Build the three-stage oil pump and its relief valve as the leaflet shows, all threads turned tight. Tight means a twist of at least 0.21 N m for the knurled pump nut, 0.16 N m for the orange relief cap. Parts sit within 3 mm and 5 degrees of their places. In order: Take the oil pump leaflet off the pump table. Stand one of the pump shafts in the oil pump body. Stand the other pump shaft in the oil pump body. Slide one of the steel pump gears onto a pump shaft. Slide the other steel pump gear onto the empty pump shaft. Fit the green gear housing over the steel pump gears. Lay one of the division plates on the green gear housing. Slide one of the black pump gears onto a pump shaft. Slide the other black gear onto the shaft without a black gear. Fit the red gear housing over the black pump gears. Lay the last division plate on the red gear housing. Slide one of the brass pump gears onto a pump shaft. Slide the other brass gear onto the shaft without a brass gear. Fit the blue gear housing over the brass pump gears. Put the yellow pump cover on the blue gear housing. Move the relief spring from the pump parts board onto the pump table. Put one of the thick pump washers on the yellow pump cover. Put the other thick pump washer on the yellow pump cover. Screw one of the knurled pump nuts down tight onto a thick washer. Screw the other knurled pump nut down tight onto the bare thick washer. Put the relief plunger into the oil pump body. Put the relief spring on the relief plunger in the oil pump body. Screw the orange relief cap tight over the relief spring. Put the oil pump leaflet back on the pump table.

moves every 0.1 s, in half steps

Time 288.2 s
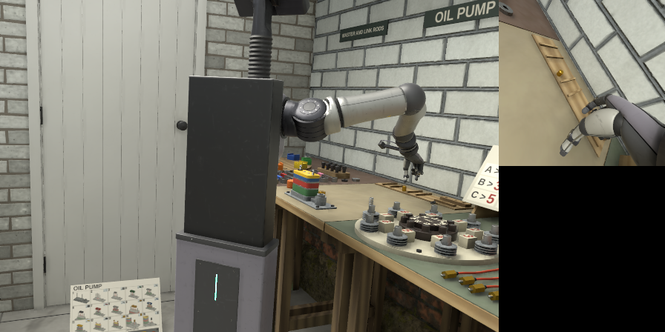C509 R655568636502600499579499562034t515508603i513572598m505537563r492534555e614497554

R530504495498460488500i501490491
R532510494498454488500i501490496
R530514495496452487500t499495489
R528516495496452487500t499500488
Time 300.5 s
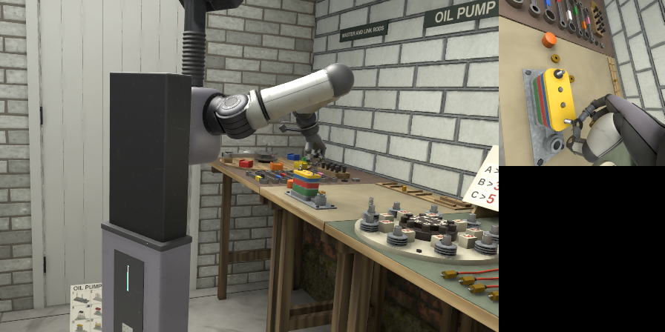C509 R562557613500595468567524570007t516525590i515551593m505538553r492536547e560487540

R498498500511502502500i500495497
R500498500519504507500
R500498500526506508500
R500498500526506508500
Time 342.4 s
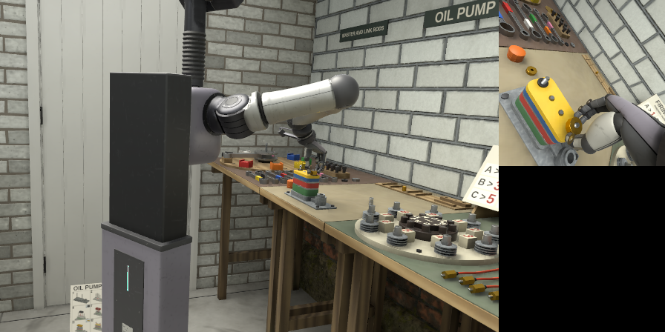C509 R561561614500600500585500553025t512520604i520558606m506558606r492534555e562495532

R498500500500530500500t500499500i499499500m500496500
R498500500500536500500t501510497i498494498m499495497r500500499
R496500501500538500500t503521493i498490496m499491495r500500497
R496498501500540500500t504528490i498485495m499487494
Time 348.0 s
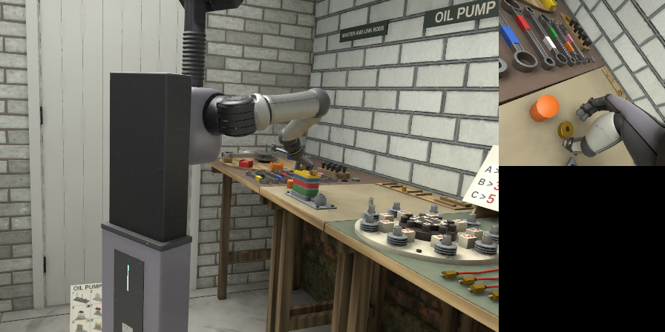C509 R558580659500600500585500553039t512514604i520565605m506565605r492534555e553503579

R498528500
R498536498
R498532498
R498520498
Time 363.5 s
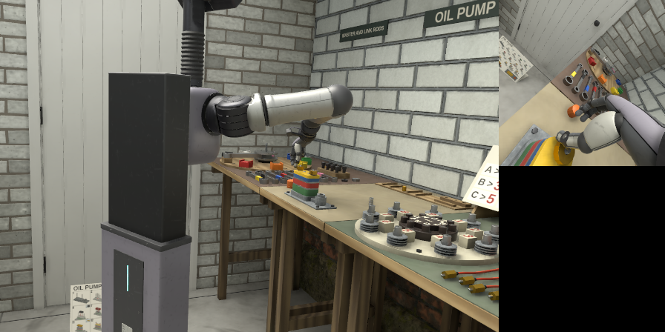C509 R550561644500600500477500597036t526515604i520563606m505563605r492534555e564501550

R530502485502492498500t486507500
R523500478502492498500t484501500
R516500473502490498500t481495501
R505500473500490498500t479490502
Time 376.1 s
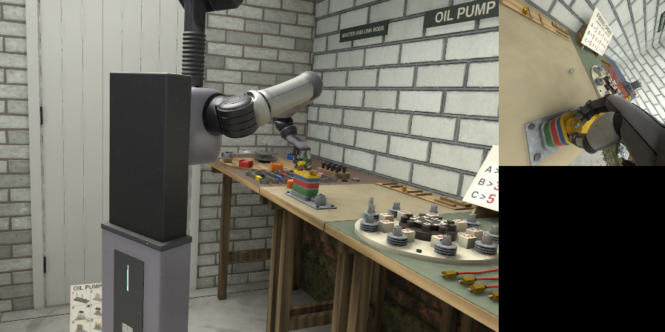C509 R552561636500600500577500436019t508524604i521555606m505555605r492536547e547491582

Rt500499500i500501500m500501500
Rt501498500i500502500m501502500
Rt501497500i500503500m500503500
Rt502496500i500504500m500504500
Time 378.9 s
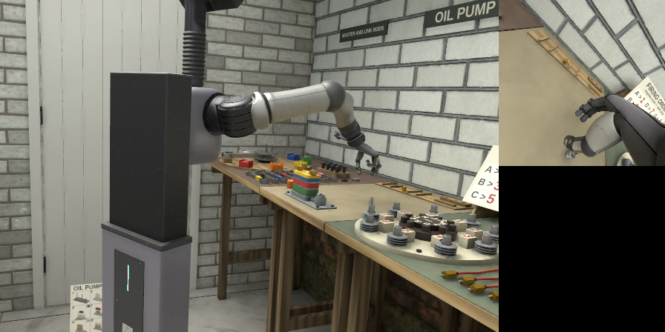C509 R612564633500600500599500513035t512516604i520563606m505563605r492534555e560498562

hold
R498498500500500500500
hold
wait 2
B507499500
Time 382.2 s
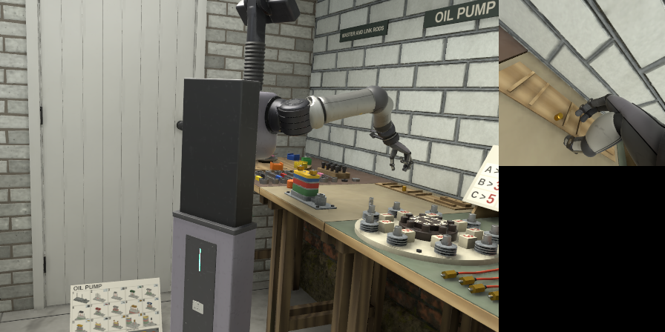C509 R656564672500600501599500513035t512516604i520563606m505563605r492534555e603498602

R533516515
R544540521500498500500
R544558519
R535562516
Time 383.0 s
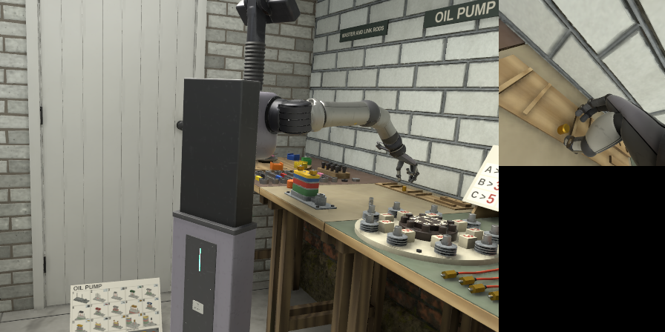C509 R665576676500600500599500515035t512516604i520563606m505563605r492534555e601510612

hold
hold
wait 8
R496496499
hold
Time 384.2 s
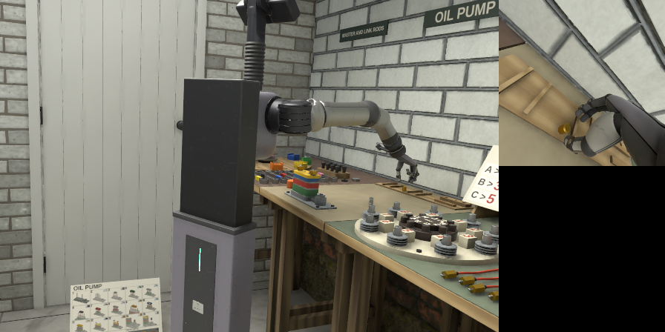C509 R665576676500600500599500515035t512516604i520563606m505563605r492534555e601510612

hold
hold
hold
R498514500i500498499
R498530498t501508499i500495499m500496499r500500499
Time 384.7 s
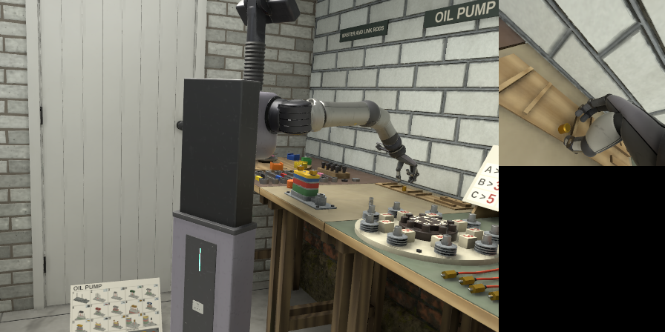C509 R665577676500600500599500515034t512516604i520562605m505563605r492534555e601510612

R498538498t500503500i500496500m500497500r499500500
R498534498t501506500i500497500m500497500r500500499
R496524499t501515496i499492498m500493498r500500498
Rt500503500i500498500m500498500r501500500
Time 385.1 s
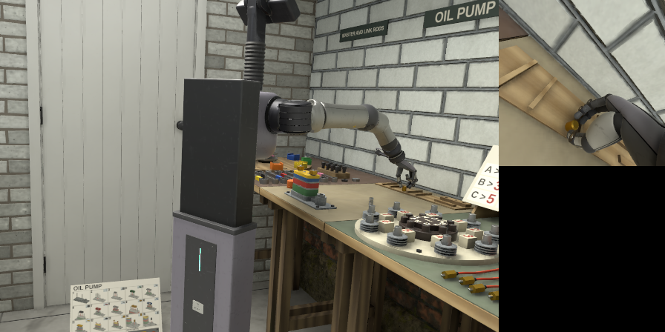C509 R665582676500600500599500515016t513528602i519555604m505556604r492534554e601513613

Rt499495501i500502501m500501501r500500501
hold
hold
R498498500i500501500
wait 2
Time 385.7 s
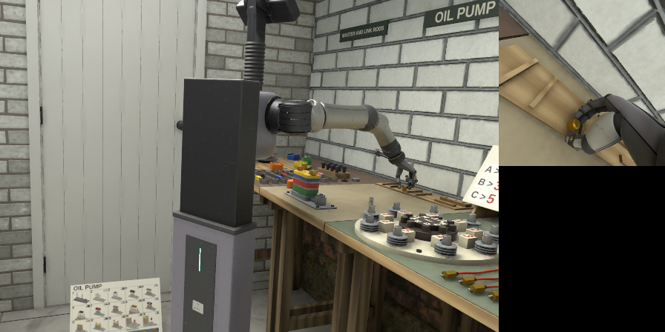C509 R665583676500600500599500515027t512520604i520559606m505559605r492534555e600514613

Rt501504500i500495500m500495500
Rt501505500i500494500
Ri500494500m500494500
Rt500504500i500494500m500494500
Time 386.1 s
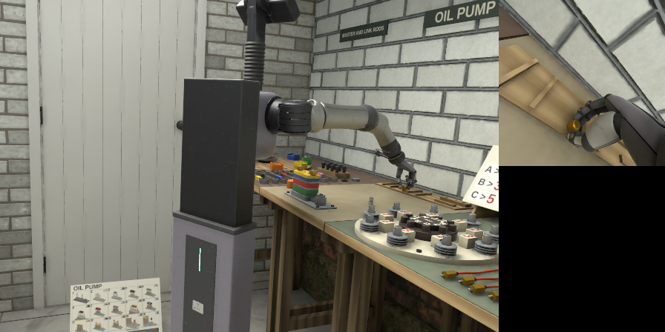C509 R665583676500600500599500515016t513524604i520553606m505553606r492534555e600514613

Rt500503500i500494500m500495500
Rt500504500m500495499
Rt500500499i500498499m500499499
Rt500504499i499497499m500498499
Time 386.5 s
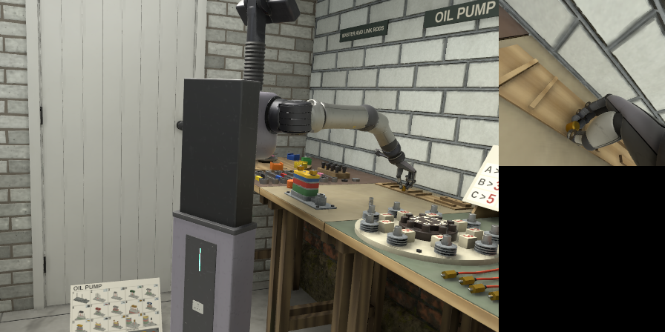C509 R665583676500600500599500515012t513525604i520550606m505549605r492534555e600514613

R496496499t501508498i499495498m500497499r500500497
R489484496m500497499
R478468490500498500500t501508498i499495498m500497499
R449460476500492500500r500500498e522438437
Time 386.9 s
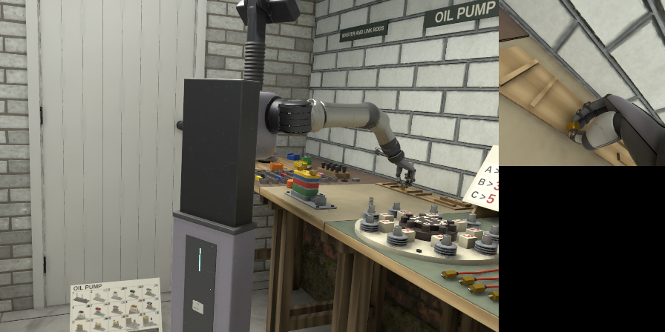C509 R664581675500600500599500515009t513527604i520549605m505548605r492534552e601511612

R416456462500484500500r500500498e526422406
R385462447500478500500r500500498e525420388
R366466440500474500500e518430385
R355472436500472502500t501509497i499494498m500496498r500501498e511442386
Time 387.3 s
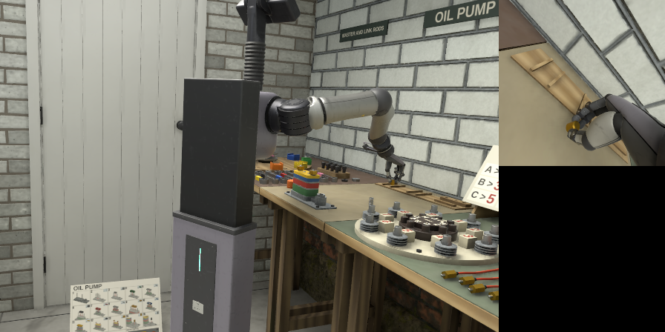C509 R647575667501600500597499526009t513527604i520549605m505548605r492534550e605500597

R351474435500472502500t501510497e506458393
R351476435500470502500t501511497i499493498r500501498e502472398
R351476435500470500500r500501498e499484403
R352478434500472500500
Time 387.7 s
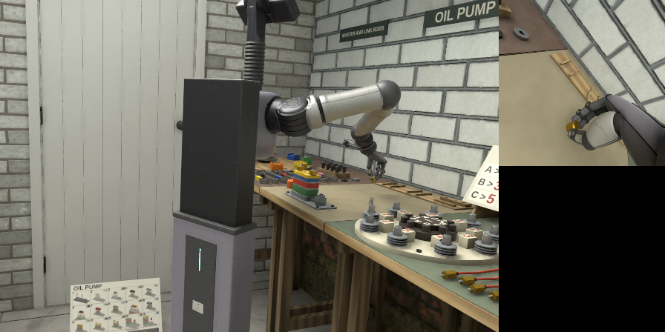C509 R625572657500600500592499540009t512527604i520549606m505548605r492535548e606494581

R355478436500472500500r500501499
R366482440498474500500
R381488448498476500500
R410496459498482500500
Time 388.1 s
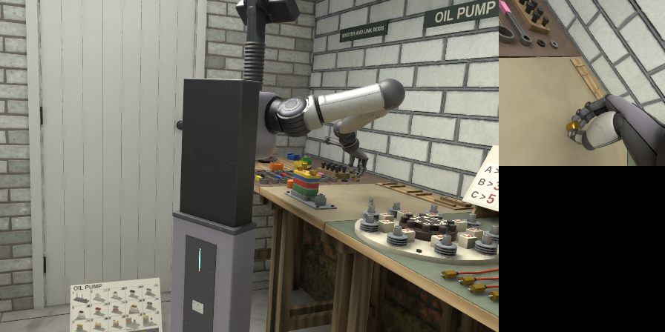C509 R605569648501600500585499552009t512527604i520549606m505548605r491536547e605494570

R436502473
R463504484500494502500t502507498i499495498m500497499
hold
hold
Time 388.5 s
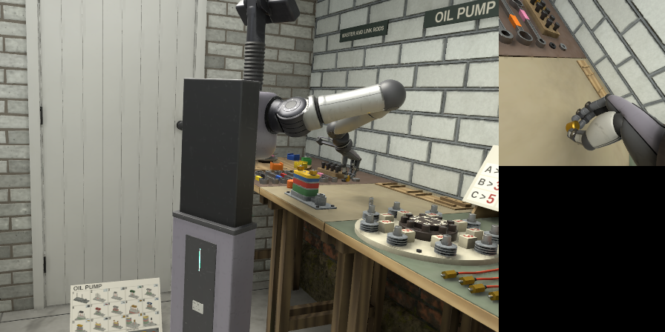C509 R599570645500600501583500555009t513527604i520549605m505547605r491536547e605495567

Rt501507498
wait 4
R498500502
hold
hold
hold
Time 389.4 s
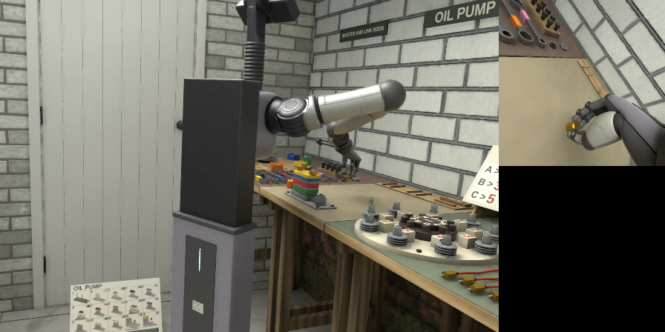C509 R599570645500600501583500556009t513527604i520549605m505547605r491536547e605495567

hold
B494500500
B482499500
B467498500
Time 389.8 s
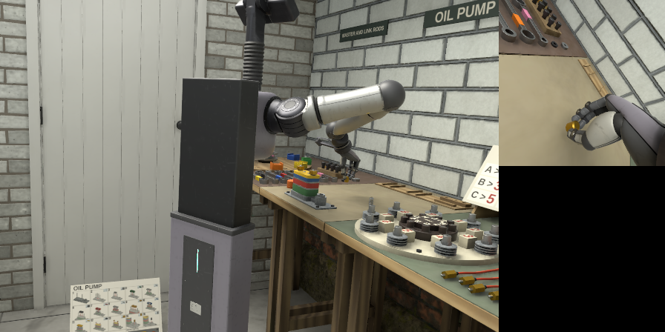C509 R597571642499600500583500556009t513527604i520549605m505547605r491536547e603495565

B455497501
B446497501
R498498498 B440497501
B437497500
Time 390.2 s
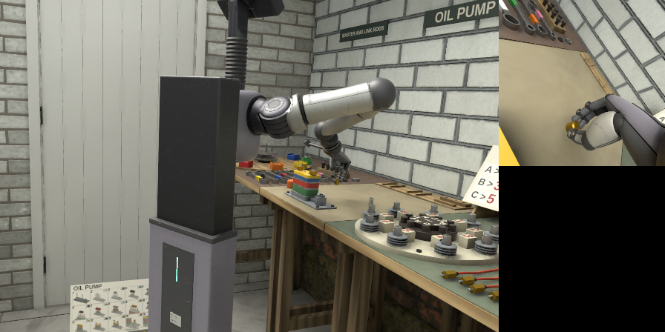C509 R583570623500600501583500556009t513527604i520549605m505547605r491536547e591495547

B437496500
B442497500
B449497501
B460498501
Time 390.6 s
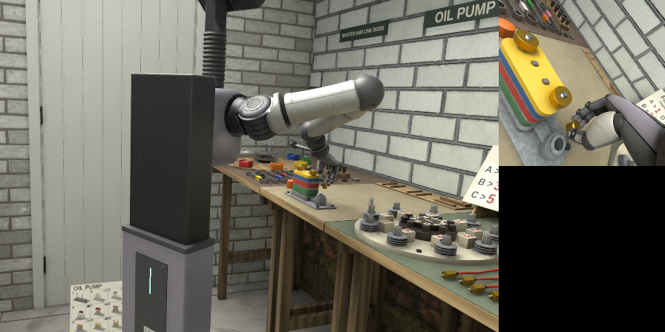C509 R570570602500600501583500556009t513527604i520549605m505547605r491536547e577495527

B472498500
R501502506498500500500 B487499500
hold
hold
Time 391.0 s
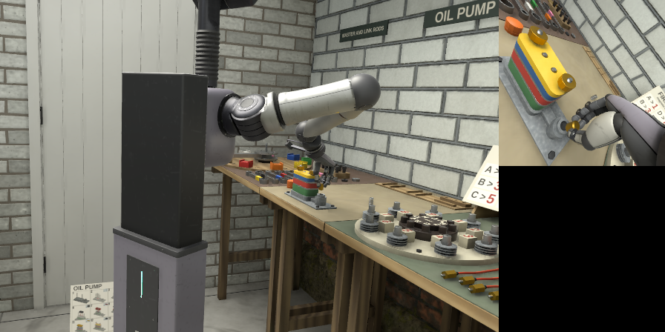C509 R567570599500600500583500556009t513527604i520549605m505547605r491536547e573494521

R501500504
hold
hold
hold
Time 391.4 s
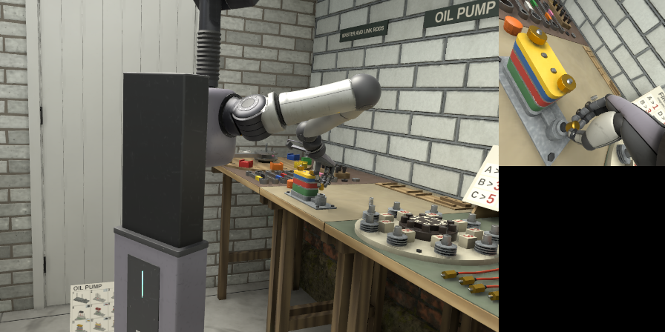C509 R567570599500600500583500556009t513527604i520549605m505547605r491536547e573494521

hold
hold
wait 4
R498500500
R499510504501500496500
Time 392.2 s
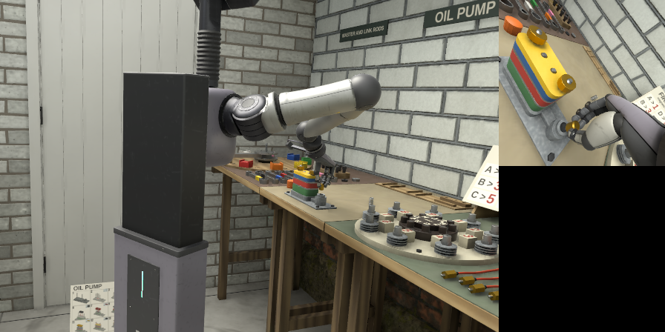C509 R567570599500600500583500556009t513527604i520549605m505547605r491536547e573494521

R499520506
R499524506501500494500
R499522504
R498520502
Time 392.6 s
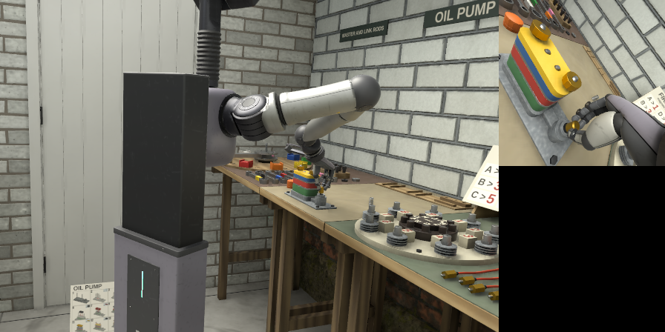C509 R567573600502600501583498556009t513527604i520549605m505547605r491536547e574495524

R498516500t501508498i499496499
R498512500
hold
hold
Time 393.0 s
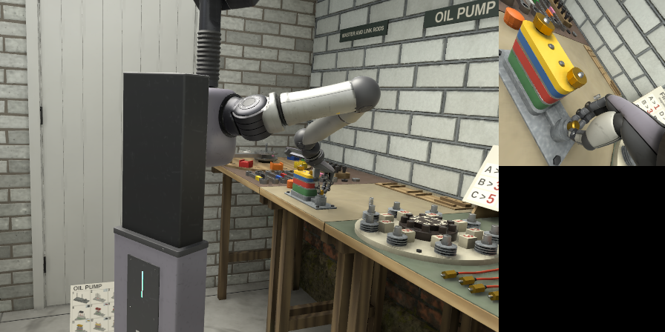C509 R567576600503600501583497556009t513527604i520549606m505547605r491536547e574496525

hold
hold
Rt500504499i499498499m500498499
Rt500500499i500499500m500499500
Rt500499500i500502500m500502500
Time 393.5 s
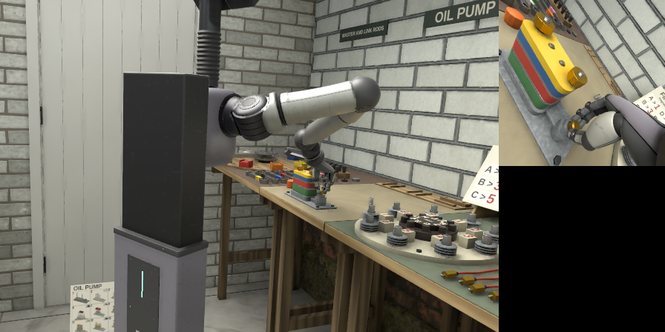C509 R567576600503600501583497556011t513526604i520550606m505548605r491536547e574496525

Rt500498500i500503500m500503500
Rt500497500i500504500m500504500
Rt500493500i500509500m500509500r500499502
Rt500495500i500507500m500508500r500498505
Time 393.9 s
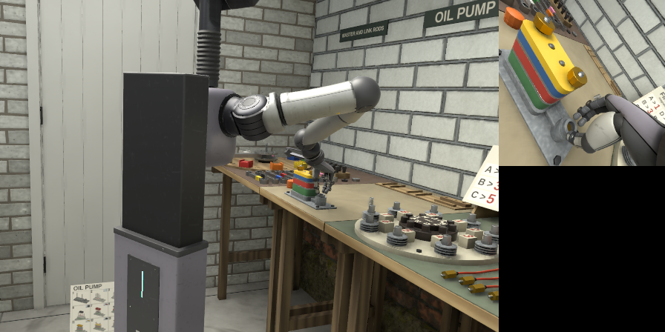C509 R567576600503600501583497556022t513521604i520557606m505555605r492536548e574496525

Rm500506500r500498506
Rr500499505
Rr500500504
R505492503
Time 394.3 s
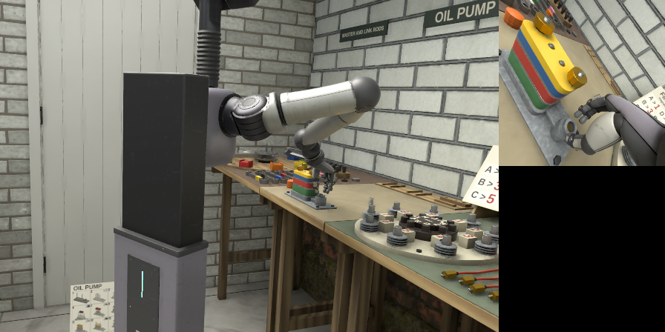C509 R567576600503600501583497556027t513519604i520559606m505559605r492534554e574496525

R516480507
R544474517
R582476528500500502500
R614486539500502502500
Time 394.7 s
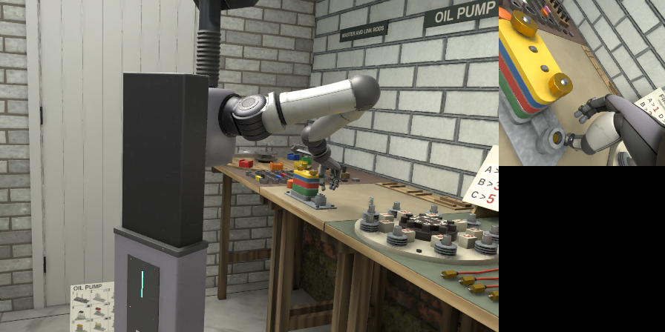C509 R575573602502600501583498556027t513519604i520559606m505559605r492534555e574495524

R638496545
R647504549500502502500
R649506549500502502500
R640508549
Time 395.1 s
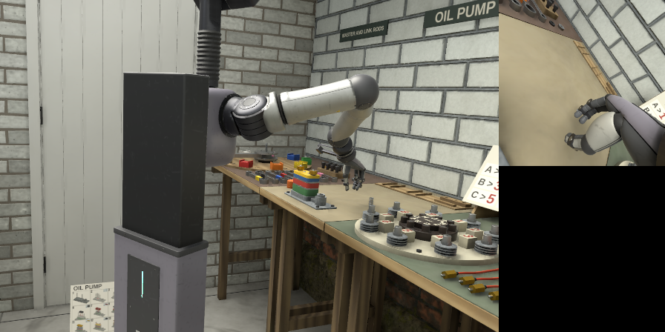C509 R597573610500600500584500555027t513519604i520559606m505559605r492534555e574494528

R627510543500502500500e506518560
R602514535e505520554
R571516524500502500500
R541514515
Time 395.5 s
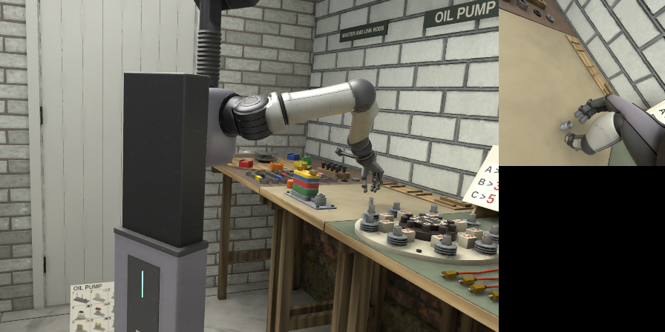C509 R613576615500600500584500554027t513519604i520559606m505559605r492534555e575496537

hold
hold
R500500500
hold
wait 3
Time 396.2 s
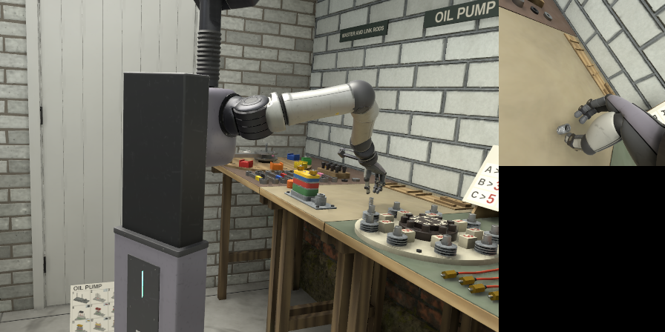C509 R615577616500600500584500554027t513519604i520559606m505559605r492534555e575497539

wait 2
R498514500
R498528500
R498536500
R498532500
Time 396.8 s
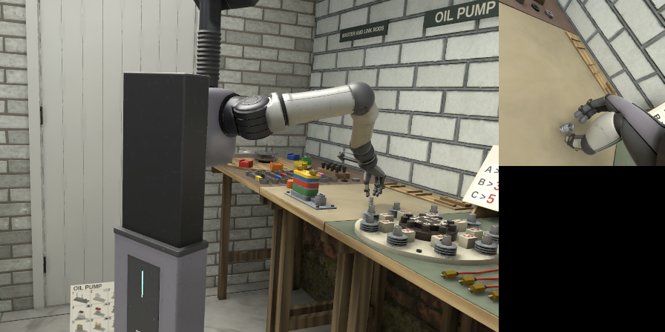C509 R615580616500600500584500554027t513519604i520559606m505559605r492534555e575499540

R496522501
hold
hold
hold
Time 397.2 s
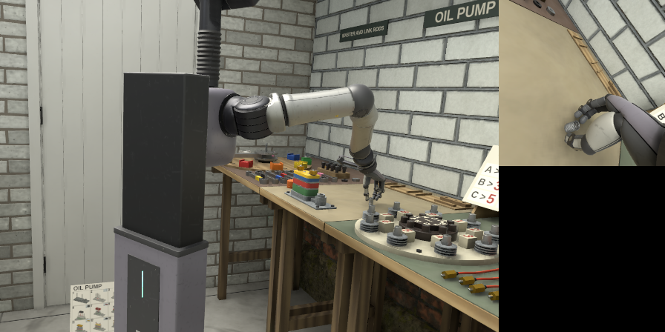C509 R614583616500600500584500554027t513519604i520559606m505559605r492534555e575500541

hold
Rt500504500i500494499m500496500
hold
Rt500504500i500494500m500495500
Rt500504500i500496500m500495500
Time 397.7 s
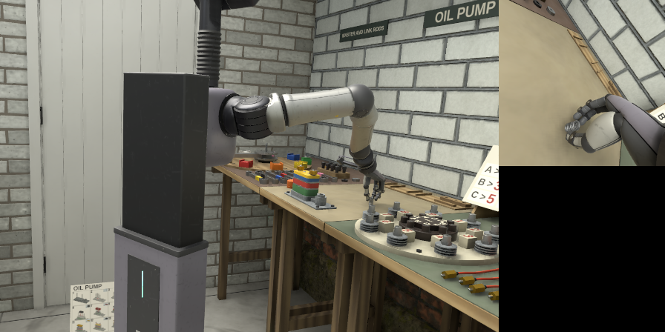C509 R614583616500600500584500554019t513523604i520554605m505555605r492534555e575500541

Ri500496500m500495500
Rt500503500i500495500m500495500
Rt500503500i500495500m500495500
Rt500504500
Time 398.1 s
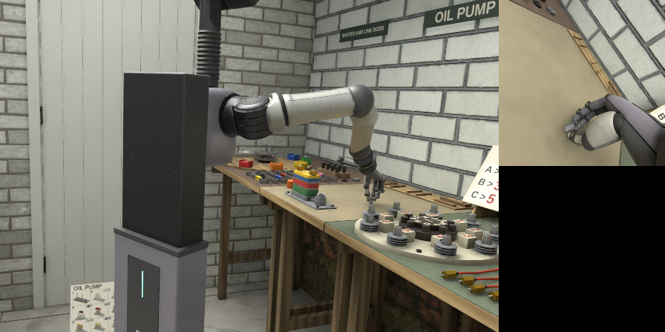C509 R614583616500600500584500554011t513525604i521549606m505549605r492534555e575500541

Rt500503499i499499499m500499499
Rt500508497i499498498m500498498r500500498
R498496498t500509497
R498484498i499496499m499496499r500500498
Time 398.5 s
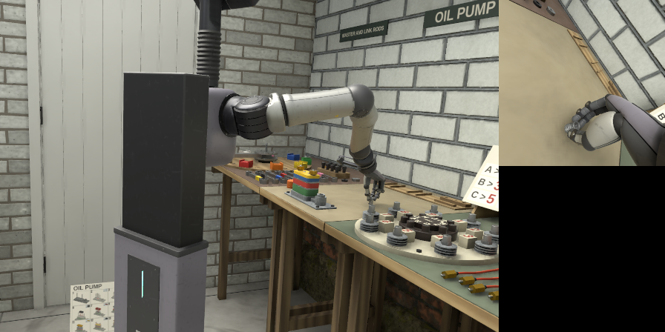C509 R614583616500600500584500554010t513527604i520549605m506549605r492534554e575500541

R493468497i499495499r500500498
R468454489m500495498r500500498
R436444481r500500498
R401448469e495474434
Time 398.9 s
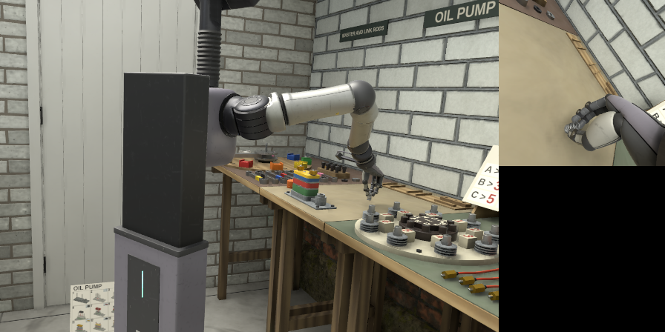C509 R611578615500600500584500554009t513527604i520548605m506548605r492534551e575497538

R379456460t501507498r500500498
R366466456500498500500
R360472455
R360476455500496500500t501508498i499496499r500501498
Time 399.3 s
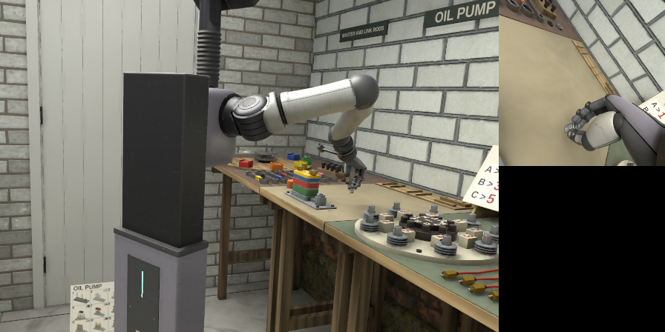C509 R592572608500600500584500554009t513527604i520548605m506548605r492534550e574494527

R362480455
R375486459
R393492466
R423502477r500501499
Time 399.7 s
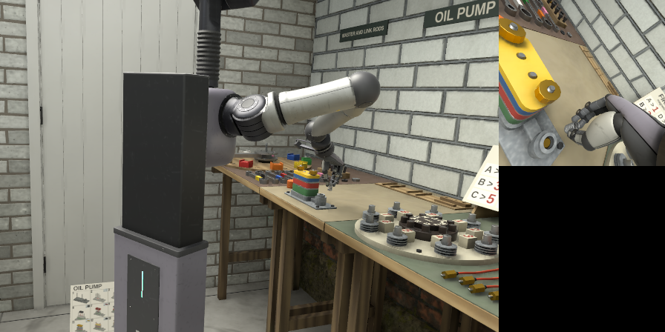C509 R573569601500600501583499555009t513527604i520548605m506548605r492535548e573493522

R451510486
R474512492
hold
hold
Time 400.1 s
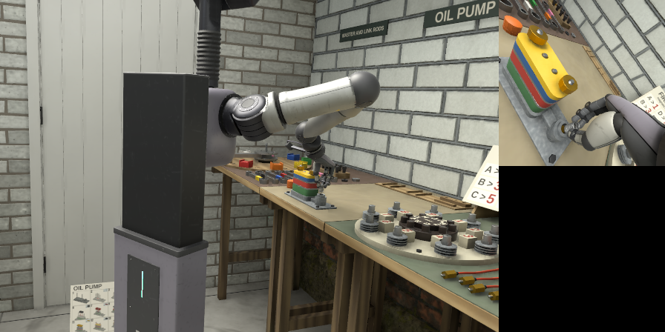C509 R567571600500600500583500555009t513527604i520548605m506548605r492536547e573493523

hold
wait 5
R500500502502498500500
R503502504506498499500
R503506504
